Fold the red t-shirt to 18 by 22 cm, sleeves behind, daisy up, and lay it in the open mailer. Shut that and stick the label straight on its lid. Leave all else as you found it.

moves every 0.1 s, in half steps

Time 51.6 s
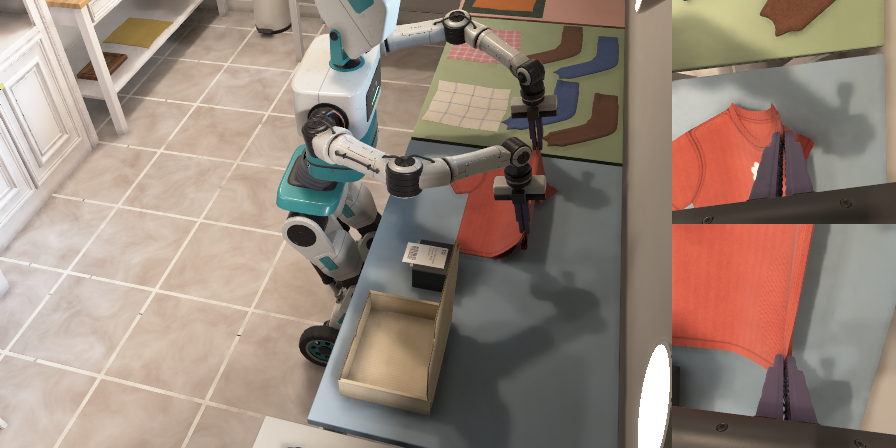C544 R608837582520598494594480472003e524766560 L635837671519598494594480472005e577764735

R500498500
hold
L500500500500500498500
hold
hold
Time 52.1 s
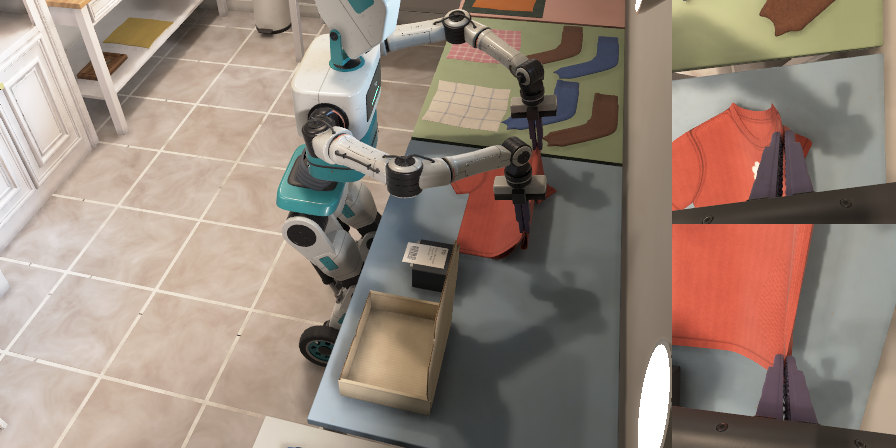C544 R608837582519598494594480472003e524766560 L635837671520598494594479472005e576764735

hold
R500500500500500498500
hold
hold
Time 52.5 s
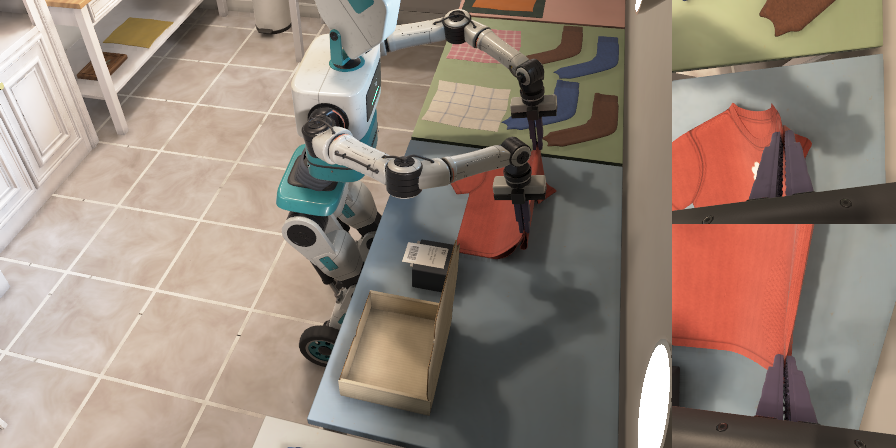C544 R608837582520598494594479472003e524766560 L635837671520598494594479472005e576764735

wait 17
R502492500498500498500 L500492502
R504482502 L502482502498500498500
R506474502498500496500 L504474502498500496500
R506472502500500494500 L506472502498500494500
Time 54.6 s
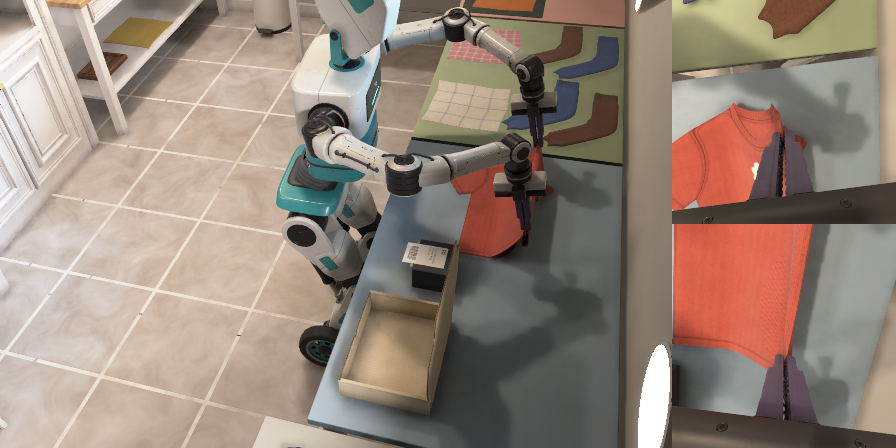C544 R608833582522597493593477472003e524764560 L635834672521597493593478472005e576763736

R506468502500500494500 L506466502500500494500
R508460503498500492500 L508460503500500492500
R510452505496500492500 L510452503498500492500
R510446505497500490500 L510446505495500490500
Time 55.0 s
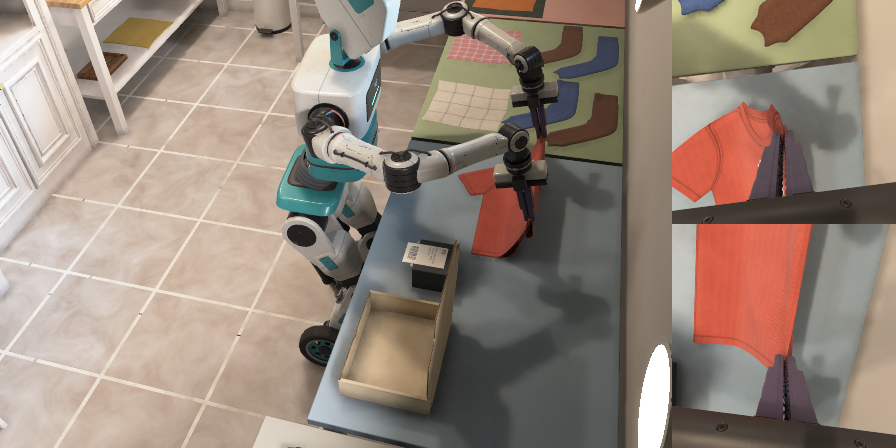C544 R610826583526596492592473473003e523761560 L637826672526596493592473472005e575759739

R512438505497500488500 L512440505497500490500
R512434503497500488500 L512434505497500488500
R514428505495500488500e494466506 L514428505495500488500
R514426507495500486500e495464508 L514426507495500488500
